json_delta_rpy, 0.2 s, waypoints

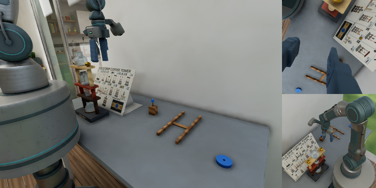R 347 -130 357, 3 2 -100, 100 6 3, 57. Base. Camera -196 -686 423, 79 51 -34, 52 -85 -7

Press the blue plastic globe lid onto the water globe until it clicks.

{"arm": {"position": {"x": -4.4, "y": -51.7, "z": -28.1}, "rotation": {"roll": -0.6, "pitch": 0.0, "yaw": 0.6}}, "base": {"forward": 0.3, "left": 0.7, "turn_left": 0.0}}
